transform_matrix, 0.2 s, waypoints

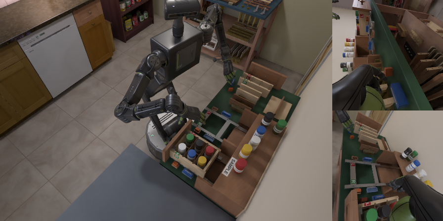R 407 -257 265, 0 0 -100, 48 88 0, 96, tips 15 -12 123, 21 106 124, 4 106 125, -13 107 122, -28 104 102. L 247 371 40, 65 27 -71, -39 92 -1, 51, tips 15 -2 124, 15 -92 125, 6 -44 74, -10 -40 66, -22 -40 59. Base. Camera 823 -783 1213, -46 40 -79, 66 75 -1
right matrix: -0.879 0.478 -0.002 0.407 0.478 0.879 0.004 -0.257 0.004 0.003 -1.000 0.265; gripper: 0.096; thumb: 0.015 -0.012 0.123; index: 0.021 0.106 0.124; middle: 0.004 0.106 0.125; ring: -0.013 0.107 0.122; little: -0.028 0.104 0.102
left matrix: -0.651 -0.394 0.649 0.247 -0.287 0.919 0.271 0.371 -0.703 -0.010 -0.711 0.040; gripper: 0.051; thumb: 0.015 -0.002 0.124; index: 0.015 -0.092 0.125; middle: 0.006 -0.044 0.074; ring: -0.010 -0.040 0.066; little: -0.022 -0.040 0.059
base: 0.000 0.000 0.000

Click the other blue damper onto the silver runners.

right matrix: -0.879 0.478 -0.001 0.407 0.478 0.879 0.004 -0.257 0.003 0.003 -1.000 0.265
left matrix: -0.649 -0.386 0.656 0.251 -0.286 0.922 0.261 0.371 -0.705 -0.018 -0.708 0.030; gripper: 0.046; thumb: 0.015 -0.006 0.124; index: 0.015 -0.087 0.125; middle: 0.006 -0.044 0.073; little: -0.021 -0.040 0.058
